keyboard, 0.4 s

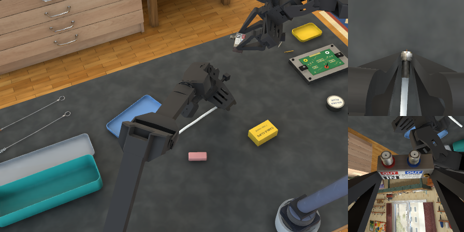R 142 729 842, -73 67 14, -19 0 -98, 54. L 109 981 845, 33 91 23, 59 -2 -80, 10. Camera 1007, -3 77 63, 100 4 0

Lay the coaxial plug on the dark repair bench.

R> x10 L> f9 s1 x10
